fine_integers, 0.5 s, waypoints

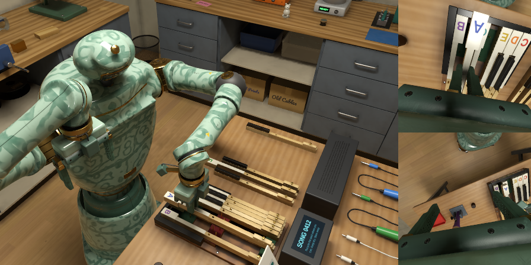R 345 -225 1105, 0 0 -100, 0 100 0, 110. L 505 -39 901, 0 0 -100, -18 98 0, 11. Base. Camera 903 -477 1707, -49 57 -66, 77 64 -1
34547,-22539,110533,-5,-31406,3,11000,50509,-3874,90060,-2840,31287,10,1128,0,0,0

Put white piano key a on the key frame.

34533,-22477,110534,-12,-31411,-1,11000,50815,-4130,89137,-2717,31242,-49,28,4,3,1
